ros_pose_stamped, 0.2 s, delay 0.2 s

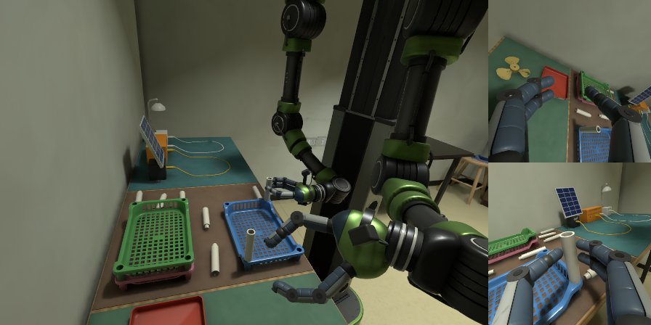R 267 -44 101, 64 -77 -5, -77 -64 -5, 20, tips 0 -19 144, 12 18 146, -12 19 147. L 559 356 258, 75 -48 -45, -24 -83 50, 46, tips 0 32 145, 12 -31 147, -12 -31 147. Base. Camera 752 547 538, -48 -77 -42, -87 50 7
right_pose: {position: {x: 0.2675, y: -0.0443, z: 0.1010}, orientation: {x: 0.647, y: -0.324, z: 0.633, w: 0.275}}
right_gripper: {position: 0.0204}
right_thumb: {thumb_x: 0.0000, thumb_y: -0.0188, thumb_z: 0.1444}
right_index: {index_x: 0.0115, index_y: 0.0181, index_z: 0.1464}
right_middle: {middle_x: -0.0115, middle_y: 0.0194, middle_z: 0.1469}
left_pose: {position: {x: 0.5590, y: 0.3562, z: 0.2583}, orientation: {x: 0.852, y: 0.008, z: 0.438, w: 0.287}}
left_gripper: {position: 0.0455}
left_thumb: {thumb_x: 0.0000, thumb_y: 0.0316, thumb_z: 0.1453}
left_index: {index_x: 0.0115, index_y: -0.0311, index_z: 0.1468}
left_middle: {middle_x: -0.0115, middle_y: -0.0311, middle_z: 0.1468}
base: {forward: 0.0000, left: 0.0000, turn_left: 0.000}

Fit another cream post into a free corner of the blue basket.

right_pose: {position: {x: 0.2563, y: -0.0308, z: 0.1249}, orientation: {x: 0.667, y: -0.367, z: 0.597, w: 0.253}}
right_gripper: {position: 0.0450}
right_thumb: {thumb_x: 0.0000, thumb_y: -0.0313, thumb_z: 0.1454}
right_index: {index_x: 0.0115, index_y: 0.0307, index_z: 0.1465}
right_middle: {middle_x: -0.0115, middle_y: 0.0311, middle_z: 0.1470}
left_pose: {position: {x: 0.5590, y: 0.3561, z: 0.2582}, orientation: {x: 0.852, y: 0.008, z: 0.438, w: 0.287}}
left_gripper: {position: 0.0459}
left_thumb: {thumb_x: 0.0000, thumb_y: 0.0318, thumb_z: 0.1453}
left_index: {index_x: 0.0115, index_y: -0.0310, index_z: 0.1471}
left_middle: {middle_x: -0.0115, middle_y: -0.0310, middle_z: 0.1471}
base: {forward: 0.0001, left: 0.0000, turn_left: 0.000}
